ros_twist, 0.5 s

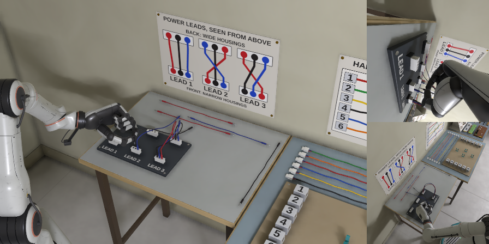R 569 173 863, 36 -85 -38, 92 38 0, 0, tips 25 55 155, 26 75 157, 10 64 89, -15 61 79, -31 59 72. Base. Camera -66 -1007 2030, 45 62 -64, 78 -62 -6

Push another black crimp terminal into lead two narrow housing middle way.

twist: {linear: {x: -0.004, y: -0.011, z: -0.020}, angular: {x: -0.06, y: -0.03, z: -0.02}}
gripper: {position: 0.000}
thumb: {thumb_x: 0.000, thumb_y: 0.000, thumb_z: 0.000}
index: {index_x: 0.000, index_y: 0.000, index_z: 0.000}
middle: {middle_x: 0.000, middle_y: 0.000, middle_z: 0.000}
ring: {ring_x: 0.000, ring_y: 0.000, ring_z: 0.000}
little: {little_x: 0.000, little_y: 0.000, little_z: 0.000}
cmd_vel: {linear: {x: 0.000, y: 0.000}, angular: {z: 0.000}}
